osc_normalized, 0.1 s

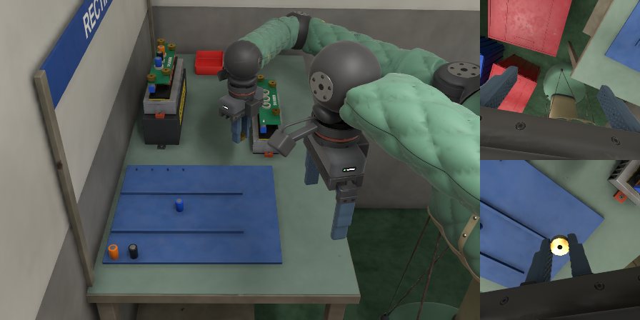R 621 -302 146, 0 0 -100, -81 -58 0, 22. L 606 208 370, 0 0 -100, 0 -100 0, 110. Base. Camera 853 728 876, -17 -77 -61, -98 21 2

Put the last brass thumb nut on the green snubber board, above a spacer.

[-0.074, -0.089, -0.005, 0.004, 0.013, 0.249, 1.00, 0.000, 0.000, 0.000, 0.000, 0.000, 0.000, -1.00, 0.000, 0.000, 0.000]
